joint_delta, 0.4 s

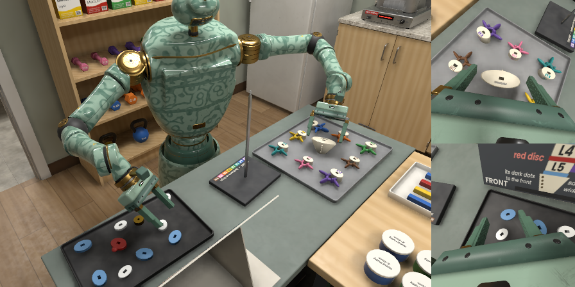R joints 66 54 -40 89 -117 76 -49, 659 -296 837, 46 50 -73, 74 -67 1, 63. L joints 98 88 -93 110 -81 49 -54, 527 362 827, 44 -51 -74, -77 -64 -1, 107. Torso joints 173. Base. Camera 1271 -403 1503, -75 32 -58, 40 92 -1

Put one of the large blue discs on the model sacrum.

L479491489492509466496500 B500500500
